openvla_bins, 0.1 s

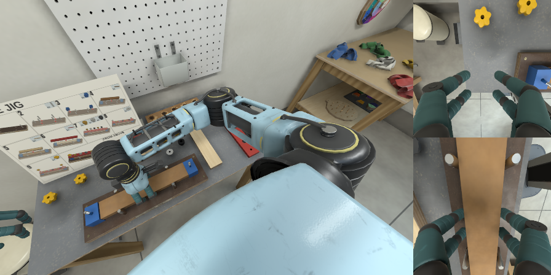R -212 175 512, 0 57 82, 48 72 -50, 50, tips 19 -33 131, 19 33 131, -19 34 131, -19 -33 131. L -507 248 381, 0 56 83, 89 -38 26, 38, tips 19 27 131, 19 -27 131, -19 -27 131, -19 27 131. Base. Camera 577, 0 -57 -82

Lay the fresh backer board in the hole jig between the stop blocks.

128 129 130 128 128 128 80 128 128 128 128 128 128 128 128 128 128 128 128 128 128 128 128 128 128 85 128 128 128 128 128 128 128 128 128 128 128 128 128 128 128
